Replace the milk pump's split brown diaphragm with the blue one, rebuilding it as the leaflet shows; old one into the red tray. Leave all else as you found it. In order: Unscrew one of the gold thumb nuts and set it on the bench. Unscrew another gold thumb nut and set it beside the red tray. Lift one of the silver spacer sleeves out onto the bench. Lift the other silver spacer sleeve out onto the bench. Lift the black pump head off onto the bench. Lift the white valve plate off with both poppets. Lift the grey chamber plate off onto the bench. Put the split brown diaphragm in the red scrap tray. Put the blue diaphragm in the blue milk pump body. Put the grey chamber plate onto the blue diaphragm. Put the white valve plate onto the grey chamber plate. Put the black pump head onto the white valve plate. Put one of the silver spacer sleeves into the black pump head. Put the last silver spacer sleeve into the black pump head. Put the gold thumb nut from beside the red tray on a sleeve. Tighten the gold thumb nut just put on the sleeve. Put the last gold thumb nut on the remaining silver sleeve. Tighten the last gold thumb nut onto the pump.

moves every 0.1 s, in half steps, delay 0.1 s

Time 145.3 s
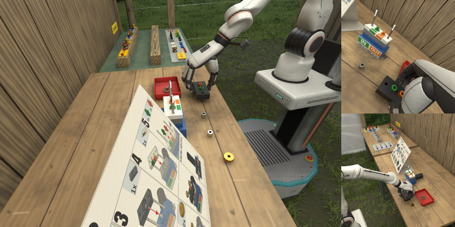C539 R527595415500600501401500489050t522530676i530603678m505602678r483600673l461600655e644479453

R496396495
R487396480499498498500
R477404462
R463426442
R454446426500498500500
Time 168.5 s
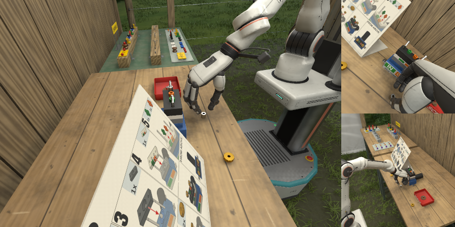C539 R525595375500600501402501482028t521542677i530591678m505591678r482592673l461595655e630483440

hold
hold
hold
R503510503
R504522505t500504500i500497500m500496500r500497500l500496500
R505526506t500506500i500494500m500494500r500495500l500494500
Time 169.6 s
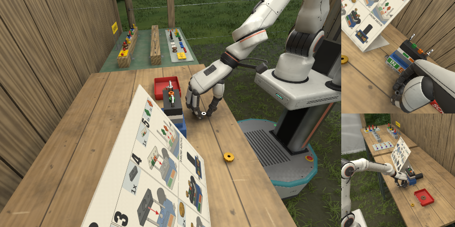C539 R526602375500600501402500482011t521550677i530583678m505582679r482584673l460585655e628483438

Rt500504499i500498499m500499499r500493500l501495500
Rt500508497i499498498m500498498
Rt501511497i499498499m501497499
Rt500507498
hold
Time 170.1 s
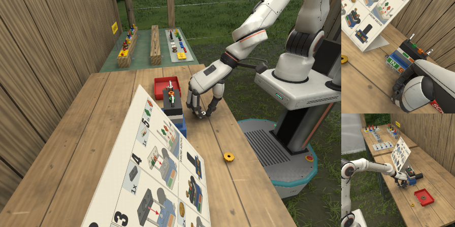C539 R526602375500600501402500482008t522552676i530581678m505581678r482576673l461579655e628483438

Rm500496498
hold
hold
R501480502
R501458502i500496499
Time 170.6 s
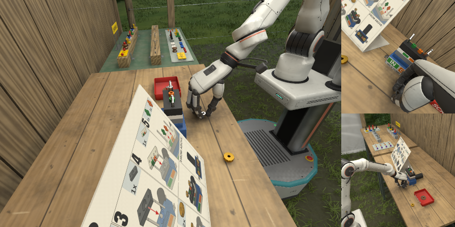C539 R526602375500600501402500482008t522552676i530581678m505581678r482575673l461578655e628483438

R501430502t499507498
R503412501
R500400500t500508497i500496498
R499398498t500509497i500495498m500496498
R490402493
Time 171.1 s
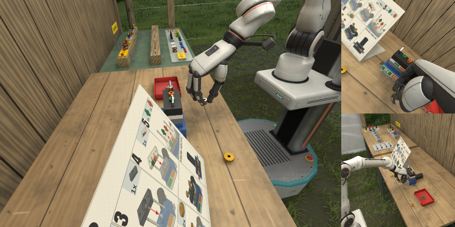C539 R525583375500600500402500482007t522552676i530580678m505581678r482575673l461578655e635481443

R480406485
R469422474i499496499
R459438466
R449456459
R444468457
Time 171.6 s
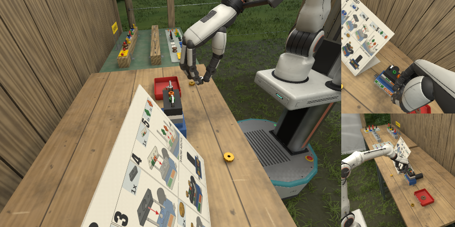C539 R519560370500600501402500483007t522553676i530580678m505581678r482575673l461578655e633482441

R442476454
R441478452
R442484454
R446490458
R462506473t499508498m501495498
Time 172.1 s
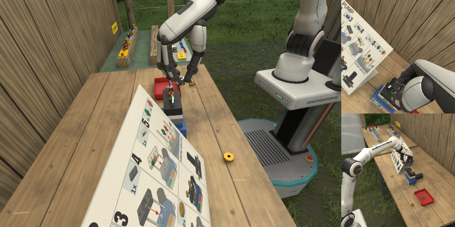C539 R503554357501600501402501483007t522553676i530580678m505581678r482575673l461578655e617490429

R482520488
R495516498
hold
hold
hold
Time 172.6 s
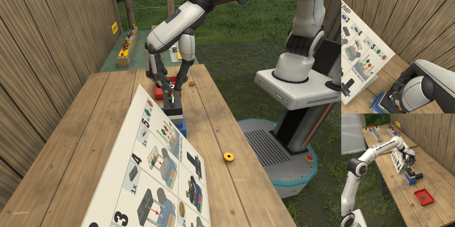C539 R497557352501600501402501483007t522553676i530580678m506581678r482575673l461578655e611495425

hold
R502502504
R502506504
R501508502
R503508501
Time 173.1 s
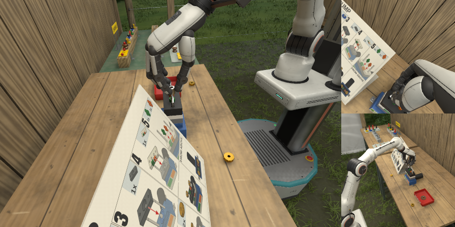C539 R497558352500600501402500483007t522553676i530580678m506581678r482575673l461578655e612494425

R503508503
R502508504
R502508504
R501510502
R501508502
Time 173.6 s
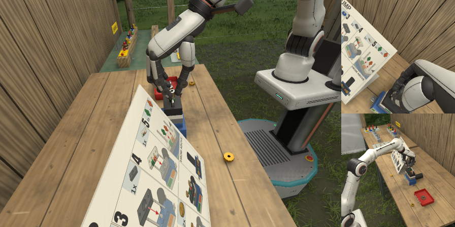C539 R497561352500600501402500483007t522553676i530580678m506581678r482575673l461578655e612494425

R503508503
R503508503
R502508504
R502510504
R501508502
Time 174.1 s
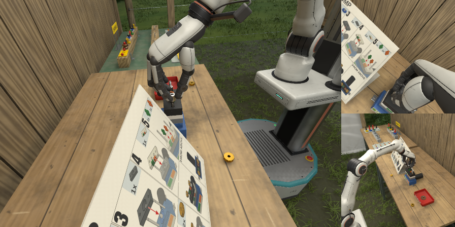C539 R497564352500600501402500483007t522553676i530580678m506581678r482575673l461578655e612495425

R499506503
R499504503
R500502500t498508497
R502500499
R504498500
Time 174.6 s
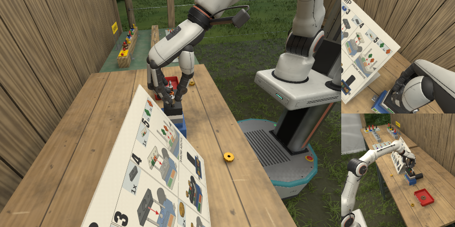C539 R497566352500600501402500482007t521552676i530580678m506581678r482575673l461578655e611495425

R507498501
R506498504
R505498506
R503498507
hold
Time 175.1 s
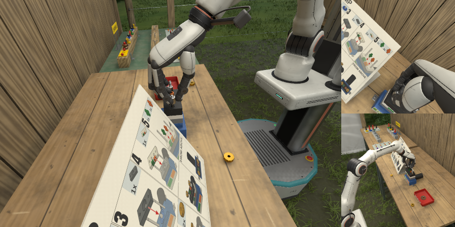C539 R497566352500600501402500482007t521553676i530580678m506582678r482575673l461578655e612494425

R501498506
R498498505
hold
R499498503
R501498502
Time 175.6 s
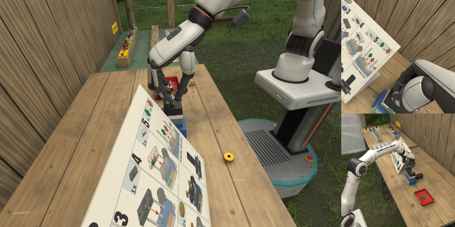C539 R497566352500600501402500482007t521553676i530580678m506581678r482575673l461578655e611495425

R503498501
R503502501
R503506503
R503506503t500508498
R502504504
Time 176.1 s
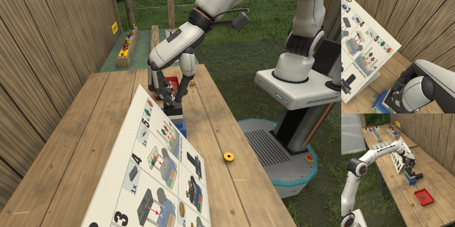C539 R497568352500600501402500483007t521552676i530580678m506581678r482575673l461578655e611495425

R502506504
R502506504
hold
hold
Rt500506499i500497499m500496499
Rt500502500i500499500m500499500
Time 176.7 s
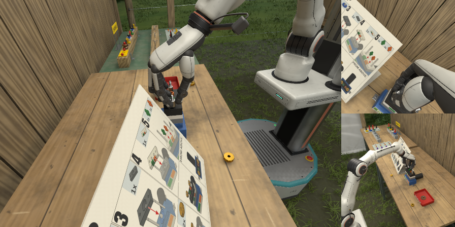C539 R497569352500600501402500482007t521552676i530580678m506581678r482575673l461578655e611495425

Rt500499500i500501500m500501500l500501500
Ri500501500r500502500l500502500
Rt500498499i500502499m500502499r500503500l500503500
Rt500497500i500502500m500502500r500504500l500503500
Rt500494500i500506500m500506500r500507500l500507500
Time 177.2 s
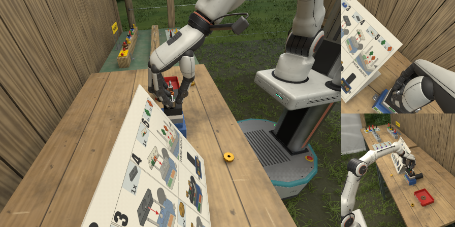C539 R497569352500600501402500482011t521550676i530582678m505583678r482577673l461581655e611495425

Rt500493500i500509500m500507500r500513500l499512500
Rt500495500i500506500l500510500
Rm500502500l500506500
hold
hold
hold
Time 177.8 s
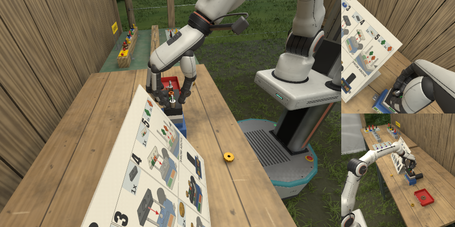C539 R497569352500600501402500483026t521543676i530590678m505590678r482591673l461593655e611495425

R503496501
hold
R502496504
R502496504
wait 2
R501476502t500494500i500505500m500505500r500505500l500506500
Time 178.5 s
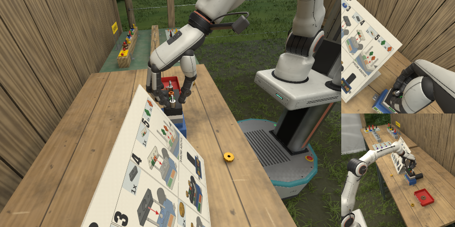C539 R497569352500600501402500483026t521543676i530590678m505590678r482591673l461594655e611495425

R502452504i500506500m500506500r500506500
R502424510
R507414521
R514430551
R522464580
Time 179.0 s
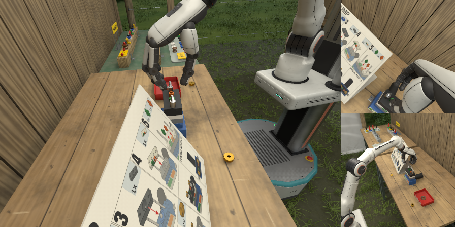C539 R498553355500600500402500483038t521537676i530596678m505596678r482597673l461599655e613493427

R525498596
R527522600
R528534602
R528534602
R527534600
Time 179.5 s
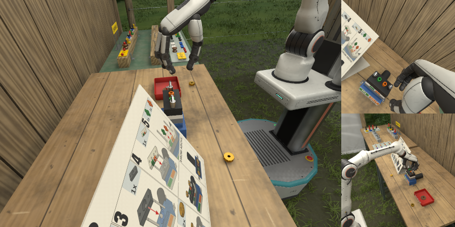C539 R505556381500600500402500482038t521537676i530596678m505596678r482597673l461599655e626484441

R529534599
R528534597
R526534598
R526534598
R528534597
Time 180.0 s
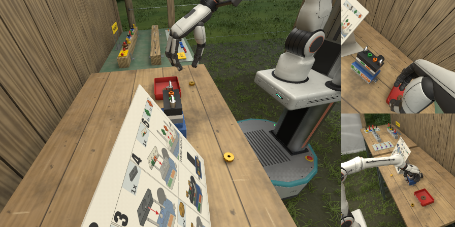C539 R512566408500600500402500482038t521537676i530596678m505596678r482597673l461599655e638480451

R528536597
R525540596
R523552586
R520568574500502500500
R515582554
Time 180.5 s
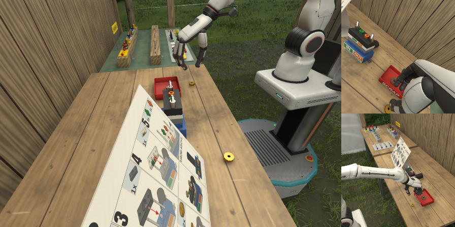C539 R519579433500600500402500482038t521537676i530596678m505596678r482597673l461599655e647478455

R510586533
R505572515
R502550505
R503524501
R503506501
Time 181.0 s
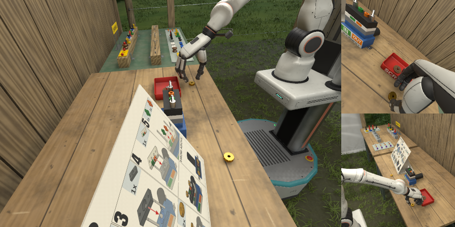C539 R520597440500600500401500483038t521537676i530596678m505596678r482597673l461599655e640479455

hold
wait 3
R500498500
R499500498
hold
hold
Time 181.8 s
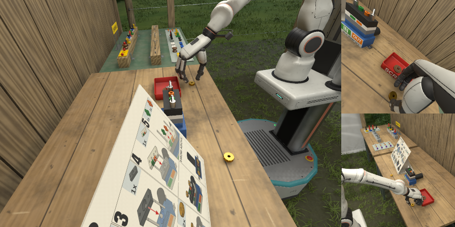C539 R520598439500600500401500483038t521537676i530596678m505596678r482597673l461599655e640479455

hold
R502508499
R504518498t500502500i500497500m500497500r500497500l500497500
R504524498t500504500i500495500m500494500r500495500l500495500
R502522499r500495500l500495500
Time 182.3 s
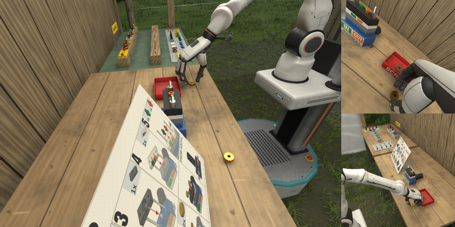C539 R520600439500600500401500483035t521538676i530594678m505595678r482595673l461598655e639479455

R503512501t500504500i500495500m500494500r500495500l500494500
R503502501t500503500i500495500m500494500r500495500l500494500
Rt500503500i500495500m500494499r500495500l500494500
Rt500499500i500495500m500499499r500495500l500494500
Ri500495500r500495500l500494500
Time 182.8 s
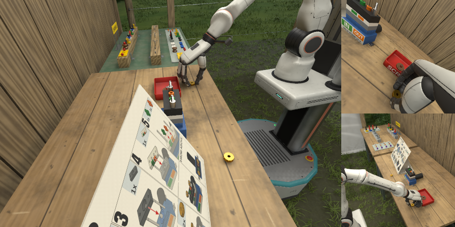C539 R520603439500600500401500483024t521542677i530586678m505587678r482587673l461588655e637480455

Ri500495500r500495500l500494500
Rt501504500i499499500m501499500r500496500l500498500
Rt501509499i499498499m501498500
Rt501509498
Rt500506498m500498499
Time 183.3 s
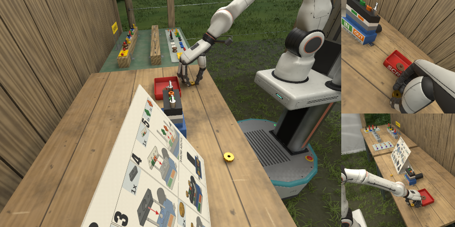C539 R520603439500600500401500483022t521542677i530584678m506587678r482581673l461583655e637480455

Rt500506498i500496498m500497499
Rt500507498i500495498
R500496500
R500480500t500508498m500496499r500499500
R500456500
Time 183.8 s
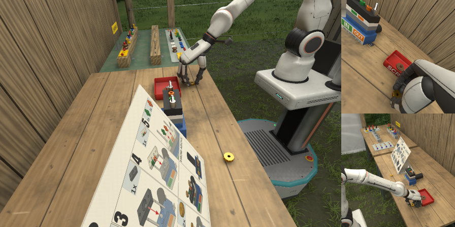C539 R520602439500600500401500483022t521543676i530584678m506587678r482581673l461583655e637480455

R501428497
R500412491
R493404475t501510498i500494499m500496498
R488410457t501511497i500494498
R482422436t501512497m500495498
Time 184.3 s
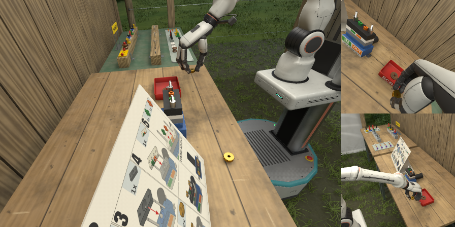C539 R519581435500600500401500483021t521543676i530584678m505587678r482580673l461583655e646478455

R479442419i499494498
R475454410
R474462407500498500500
R475466404
R476466406
